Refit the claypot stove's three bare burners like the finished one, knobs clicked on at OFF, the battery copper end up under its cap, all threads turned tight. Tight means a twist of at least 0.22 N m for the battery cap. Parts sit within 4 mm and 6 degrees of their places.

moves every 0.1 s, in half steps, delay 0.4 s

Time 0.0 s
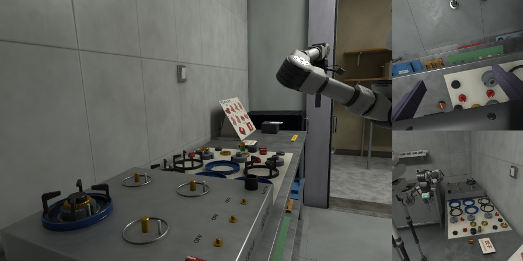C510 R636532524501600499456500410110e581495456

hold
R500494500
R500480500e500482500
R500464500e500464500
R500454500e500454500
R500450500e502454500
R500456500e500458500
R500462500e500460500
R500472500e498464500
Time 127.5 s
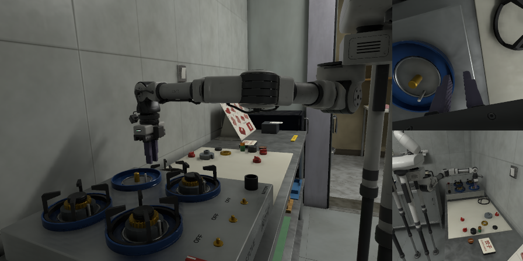C510 R462563453499600500547500589020e537505403

R550512598e481510540
R550518598500504500500
R550522597
R550524597502504499500
R550526597
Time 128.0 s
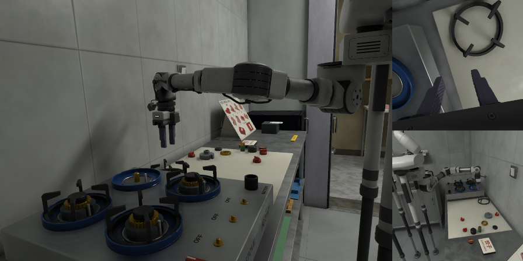C510 R475557478499600500549501587045e534502410

R550526597500504500500
R550526597500504500500
R550528597
R549528595502504499500
R549530595
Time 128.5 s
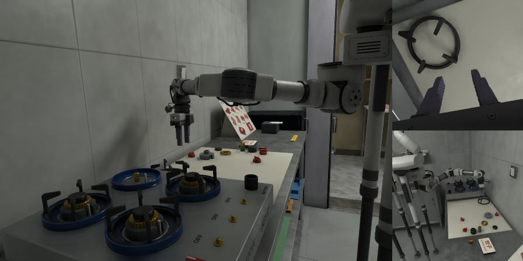C510 R488563505500600500552500586045e529504424

R549530595500504500500
R550528597500504500500
R547524595
R542520580502502499500
R532512558
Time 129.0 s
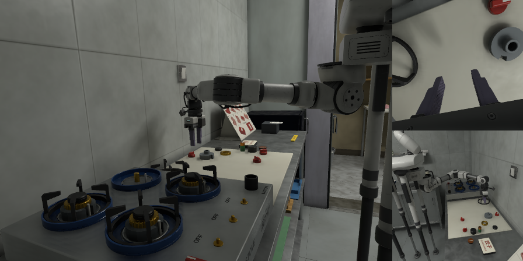C510 R501571531500600500555500584045e525507444

R517504535500502500500
R506500515
hold
hold
hold
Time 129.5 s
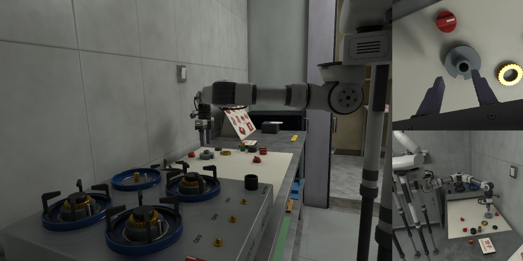C510 R512577553500600500557500582045e526511464

R500520500
R498542499
R498552499
R498548499500500500460e498532501
R500532500501500502460
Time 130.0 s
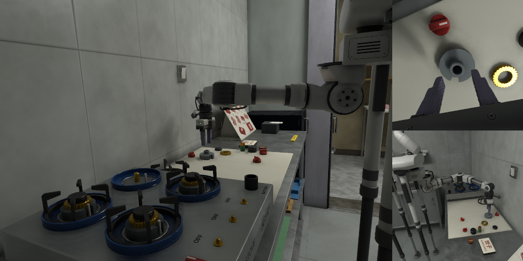C510 R513577555500600500557500582045e526511466

R500516500500500500460
R500504500500500500460
R500502500500500500472
hold
hold
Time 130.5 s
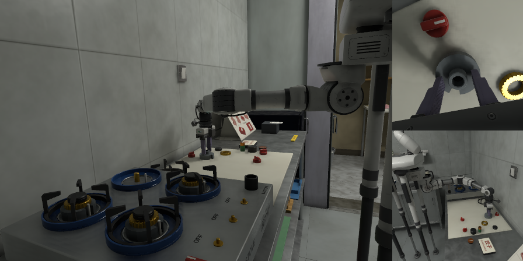C510 R513588555500600500557501582043e526517467

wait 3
R499482496
R495460489
R483436467502496499500
R473426443502492499500
R461436421500488500500
R454454409500488500500
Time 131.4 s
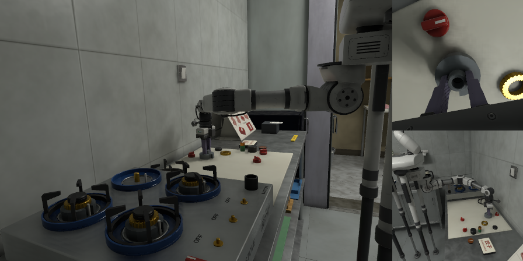C510 R513587554500600499557501582028e526517466

R450468402500486500500
R450472402498486501500
R449476400498486501500
R449480400500486500500
R449482400500486500500
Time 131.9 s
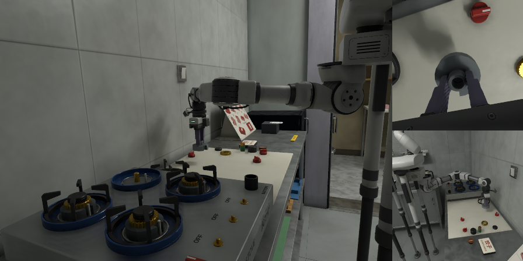C510 R503571536500600501550500587028e525508450

R449482400500486500500
R449482400500486500500
R449482400500486500500
R449484400498486501500
R449484400498486501500e520502449
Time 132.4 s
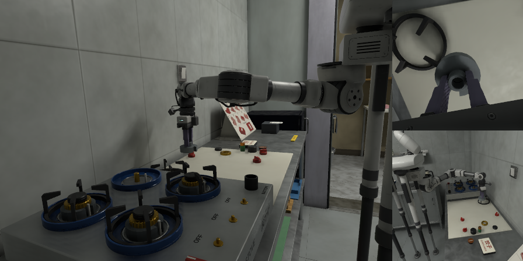C510 R490566508500600500538500593028e527504428

R449482400500486500500e519504454
R451482399500486500500e519496460
R449480400500486500500
R449480400500488500500
R450480402500488500500
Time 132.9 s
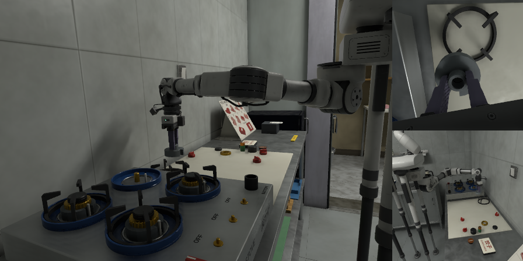C510 R477562481499600500525500597028e533503412

R453480407500486500500
R464484427498488501500
R475488451
R488492476499498502500
hold
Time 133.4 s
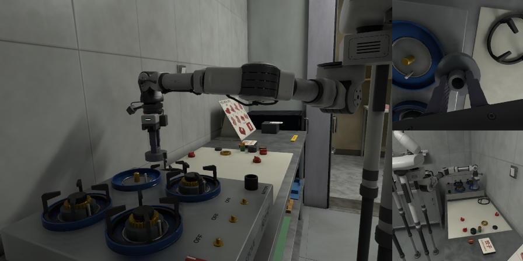C510 R463557454500600501513499599028e538502403

R501498502500500500500
hold
hold
R489502480
R475506461
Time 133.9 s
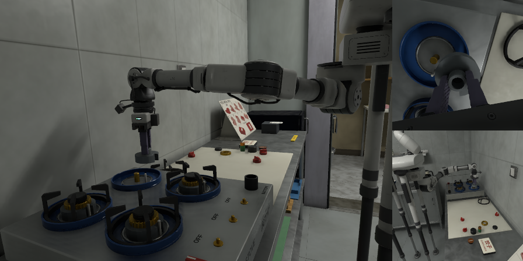C510 R459555444499600500509500600028e539501402

R469508454
R473510461
R482512472
R489516482
R494524491
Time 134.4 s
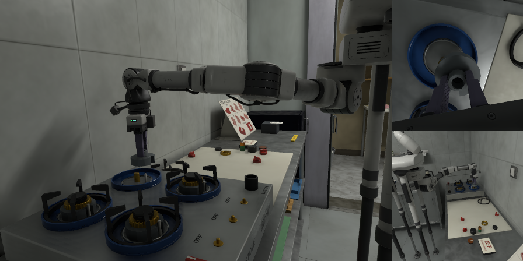C510 R455556438500600500509500600028e538502403

R497534497
R498538499
R500536500
R500524500
R502510499
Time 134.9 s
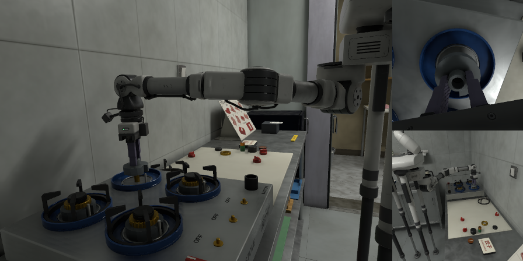C510 R452561434500600500509500600028e537505403

R502502499
hold
hold
hold
R500500500500500500518
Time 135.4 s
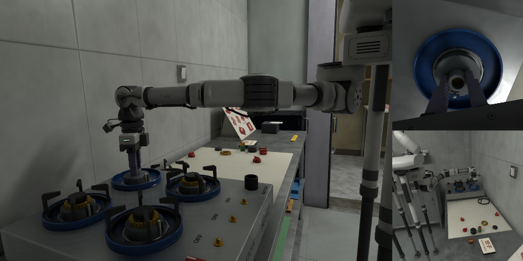C510 R452568433500600500509500600028e537509403

hold
hold
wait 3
R500490500
R501472502
R507450513500500500529
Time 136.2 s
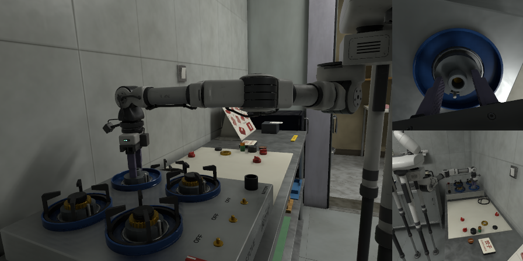C510 R452568433500600500509500600046e537509403

R520432530
R536434551
R550454572
R558480586
R559496590
R561506590
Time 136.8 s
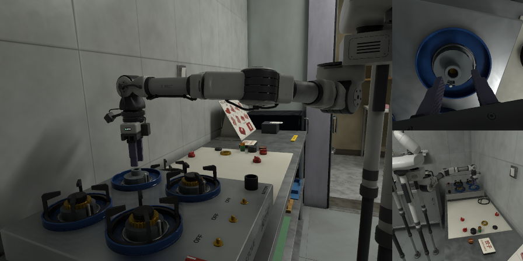C510 R454559436500600500509500600046e538504403

R561512590
R559518590
R559522590e485510522
R559524590
R559524590
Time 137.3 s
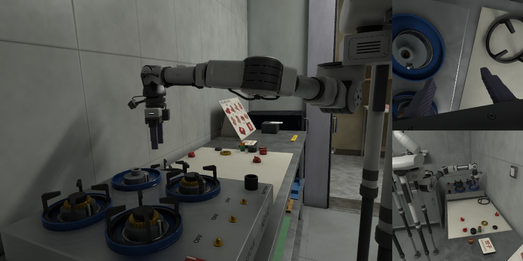C510 R468553459499600499509501600075e539499402

R560526588
R560528588
R558528588
R558528588
R558530588
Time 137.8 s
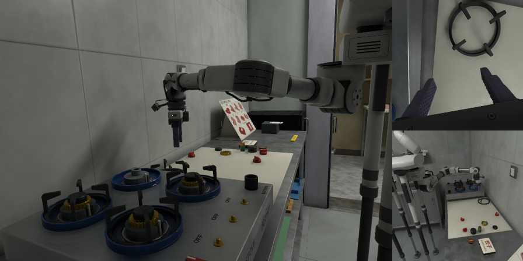C510 R484558483499600499509501600075e535500409

R558530588
R558528588502500499500
R558528586e485520568
R558528588
R558530588
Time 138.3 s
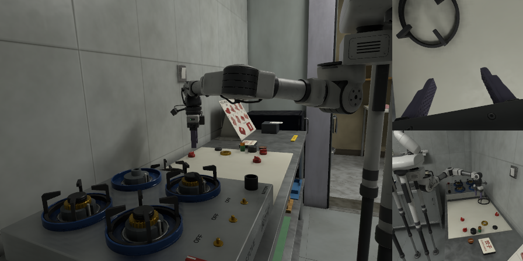C510 R500566507500600499509501600075e529502423

R558528588
R560528588
R560526588
R558526588
R558524588
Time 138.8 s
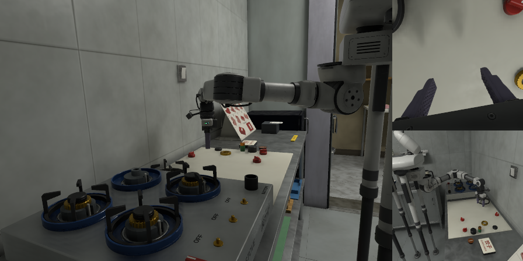C510 R515574531500600500509500600075e525506442

R558522588
R550518574
R536512553
R520506530
R507502513
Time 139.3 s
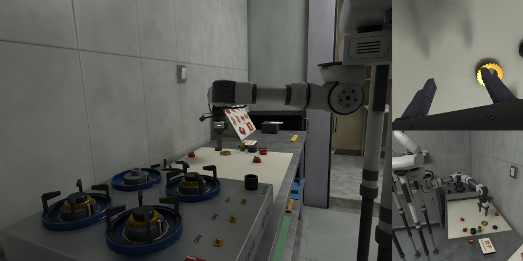C510 R532582558500600499509501600075e528511471

hold
R500500500
hold
R498510501
R496528499
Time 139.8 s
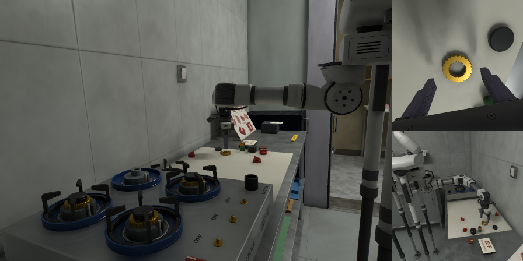C510 R539584568499600499509501600075e530512479

R498542499
R500542500
R500532500500500500460
R498518501502500499460
R498506501500500500460
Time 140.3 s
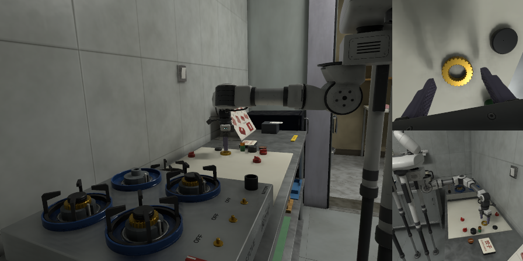C510 R538588568500600500509500600075e530514479

R499502498
R502500499500500500460
R500500500500498500490
R500500500500500500490
R500500500500500500490
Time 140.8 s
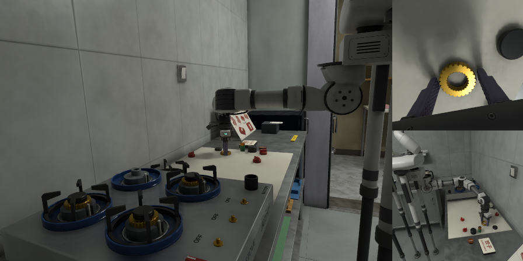C510 R538594568500600500509500600057e530517480

hold
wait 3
R499482496
R496462491
R483440473e488474464
R469428452
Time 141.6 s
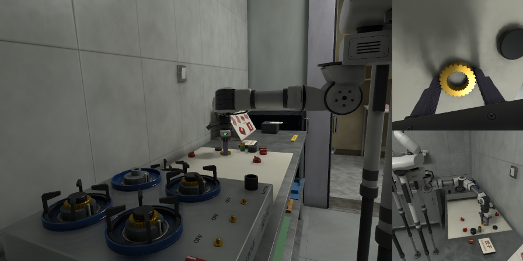C510 R538594568500600500508500600056e530517480

R456434433
R447446423500502500500
R443460416
R442468412
R442474412
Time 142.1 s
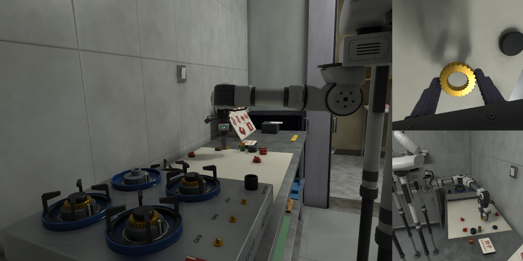C510 R535583562500600500508500600056e528512473

R439476410
R439480410498502501500
R439484410
R441486410
R439486410
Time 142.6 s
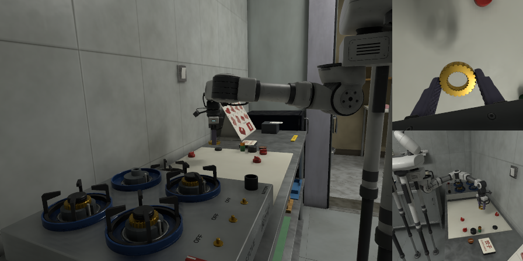C510 R520572540500600501509499600056e525505449

R439486410e513500432
R439486410500502500500e516504434
R439488408
R439490408
R439488410498500501500
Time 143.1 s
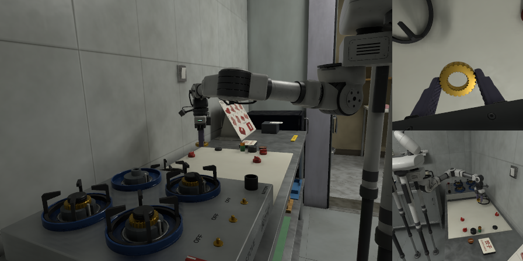C510 R504568515500600500510500600056e528503428

R441490410
R439490410
R439488410500502500500
R439486410
R439486410
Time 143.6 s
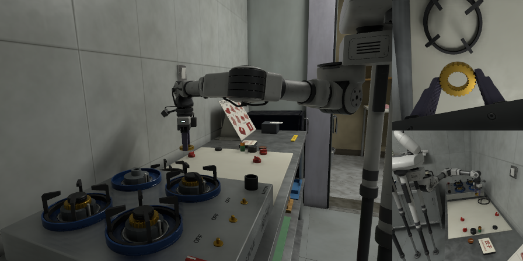C510 R488565490500600500511500599056e533503412

R439486410
R441486410
R442486412
R445484415
R456486435498502501500
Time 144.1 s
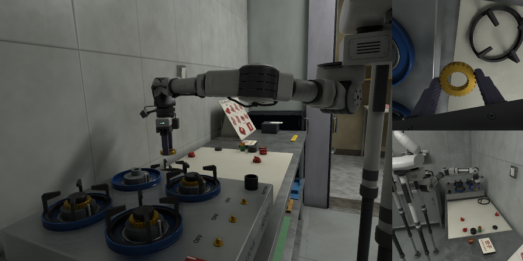C510 R472562466500600500512499599056e538503403

R472490458
R487494481
hold
hold
hold
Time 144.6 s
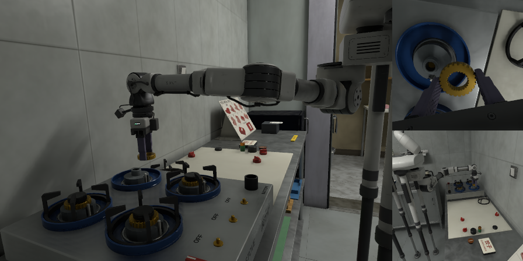C510 R458558443500600500512500599056e538503402

R494502491
R489504482
R486506479
R486506479
R489506480
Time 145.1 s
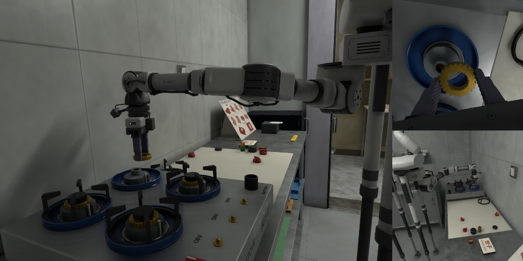C510 R456558440500600500513500599056e538503403

R492508484
R493510489
R494512493
R497518497
R499524498
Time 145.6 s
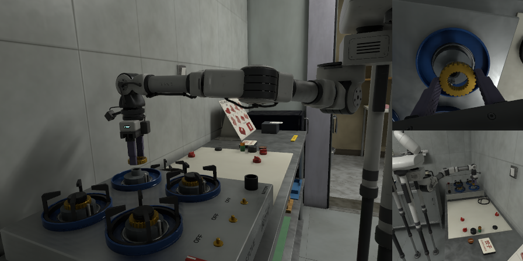C510 R452560435500600500513500599056e537504403

R500528500
R500526500
R500518500
R500508500
hold
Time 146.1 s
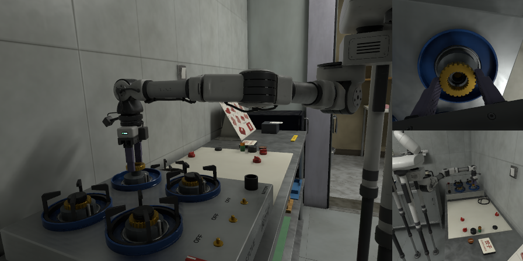C510 R452564433500600500513500599056e537506404

R502500499
hold
R500500500
R500500500500500500518
hold
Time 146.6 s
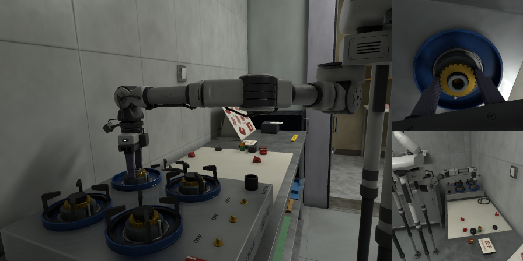C510 R452568433500600500513500599056e537508403

hold
hold
hold
hold
R500498500
R500482500
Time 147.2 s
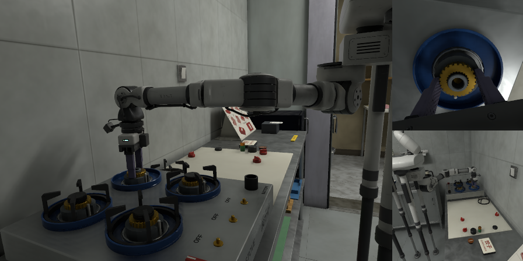C510 R452568433500600500513500599063e537508403

R502462506500500500484
R512438524500502500500
R525426547500504500500
R539438570500508500500
R547462587500510500500
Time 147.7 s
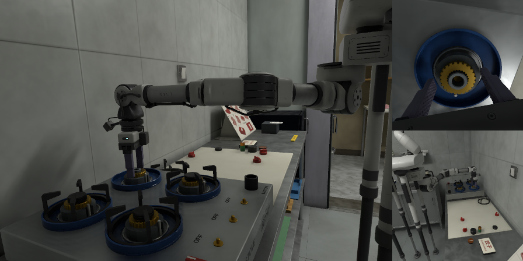C510 R452566433500600500513500599074e537508403

R551482594500508500500
R550492598501508498500
R551498600501510498500e490502519
R553506600500510500500
R552512598500510500500
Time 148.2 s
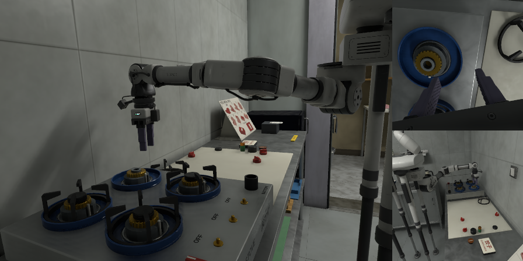C510 R462551453499600499519501598058e538498404

R550512598500510500500
R550514598502510499500
R552518598502510499500
R552520596500508500500
R550520597500508500500
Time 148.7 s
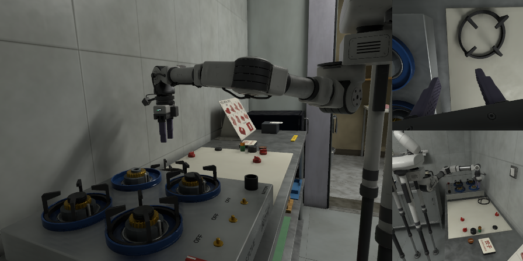C510 R475553480499600499528501596058e534498412

R550522598500510500500
R550524598502510499500
R550526597501510498500
R552526596499510498500
R552526596500508500500
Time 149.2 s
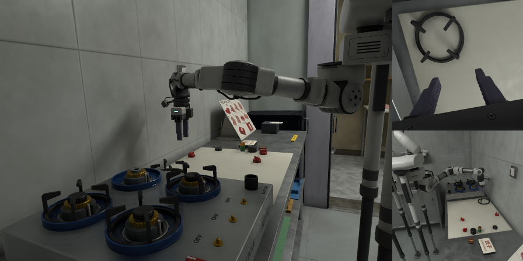C510 R487557504499600500535501594058e530499422

R550526597502508501500
R549528595502510499500e496526580
R549530595500510500500
R550530597500508500500
R550530597500508500500
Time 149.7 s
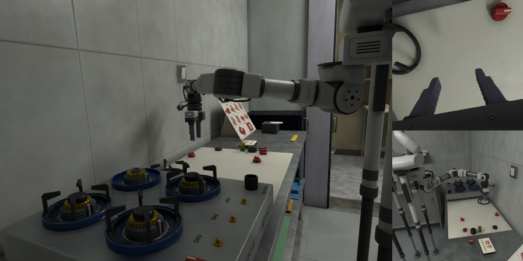C510 R501564531500600500543500590058e526502442

R551530594502510499500
R549530595502510501500
R549532595501510502500
R551532594500508500500
R549532593502508499500
